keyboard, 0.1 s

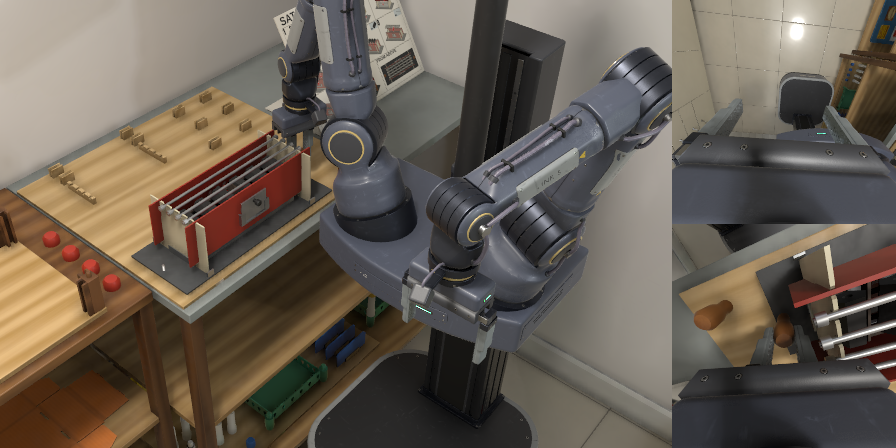R -61 1095 1534, 0 100 0, -82 0 -58, 27. L 168 902 832, 0 100 0, -77 0 64, 110. Base. Camera 1178, 1 64 76, 100 -2 0

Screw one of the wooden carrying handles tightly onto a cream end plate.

R> f1 x26
